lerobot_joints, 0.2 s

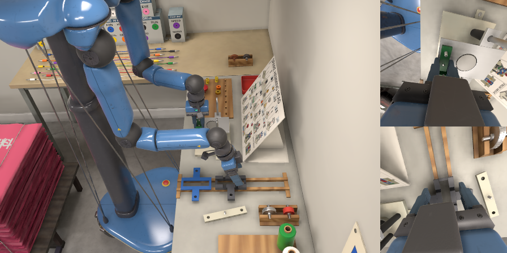R joints 3 -3 98 1 -75 -3, 492 -233 76, 34 0 -94, 0 -100 0, 74. L joints -39 -5 109 0 -104 129, 331 15 114, 0 0 -100, 100 1 0, 22. Torso joints 755. Base. Camera 453 -1087 1175, -10 71 -69, 99 6 -9
{"right_j1.pos": 2.9, "right_j2.pos": -3.2, "right_j3.pos": 98.2, "right_j4.pos": 1.1, "right_j5.pos": -75.2, "right_j6.pos": -3.2, "right_grip.pos": 79, "left_j1.pos": -38.5, "left_j2.pos": -5.1, "left_j3.pos": 109.4, "left_j4.pos": 0.1, "left_j5.pos": -104.3, "left_j6.pos": 128.8, "left_grip.pos": 23, "t1.pos": 755.0, "forward.pos": 0.0, "left.pos": 0.0, "turn_left.pos": 0.0}

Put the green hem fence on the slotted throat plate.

{"right_j1.pos": 3.0, "right_j2.pos": -3.1, "right_j3.pos": 98.2, "right_j4.pos": 1.1, "right_j5.pos": -75.3, "right_j6.pos": -3.2, "right_grip.pos": 79, "left_j1.pos": -38.6, "left_j2.pos": -5.0, "left_j3.pos": 109.1, "left_j4.pos": -0.1, "left_j5.pos": -104.2, "left_j6.pos": 128.9, "left_grip.pos": 37, "t1.pos": 754.9, "forward.pos": 0.1, "left.pos": 0.0, "turn_left.pos": 0.0}
